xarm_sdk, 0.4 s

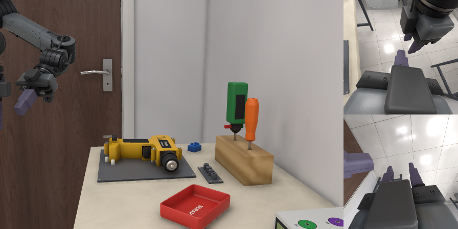R 129 0 100, 0 0 -100, 0 -100 0, 44. L 185 50 138, -30 -76 -57, -93 37 0, 0. Base. Camera 426 -855 297, 18 96 -19, 98 -18 2
right.set_servo_cartesian([129.0, -0.1, 100.0, -180.0, 0.1, -0.1])
right.set_gripper_position(397)
left.set_servo_cartesian([184.9, 50.4, 138.2, -179.7, -55.1, -112.1])
left.set_gripper_position(0)
base.move(0.0, 0.0, 0.0)

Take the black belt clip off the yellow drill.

left.set_servo_cartesian([185.4, 50.3, 138.2, -179.8, -55.1, -111.9])
left.set_gripper_position(4)
base.move(9.1, 0.5, 0.0)
